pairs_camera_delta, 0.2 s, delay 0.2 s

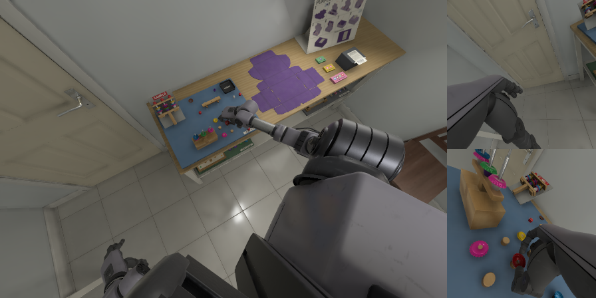R 24 -163 973, 0 31 95, -90 -41 14, 13, tips 16 26 108, 22 64 110, 5 43 70, -11 41 62, -27 38 56. L -346 392 602, 0 31 95, 86 49 -16, 96, tips 15 12 123, 26 -105 124, 5 -106 125, -16 -106 122, -40 -102 103. Base. Camera 1710, 0 -32 -95

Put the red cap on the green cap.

R: position x=-19 y=-6 z=-64 rotation rx=+0.0 ry=+0.1 rz=+0.2 grip=-4 thumb thumb_x=+0 thumb_y=+2 thumb_z=-1 index index_x=+0 index_y=-3 index_z=-1 middle middle_x=+0 middle_y=+0 middle_z=+0 ring ring_x=+0 ring_y=+0 ring_z=+0 little little_x=+0 little_y=+0 little_z=+0 | L: position x=+0 y=+0 z=+0 | base forward=+0 left=+0 turn_left=+0.0
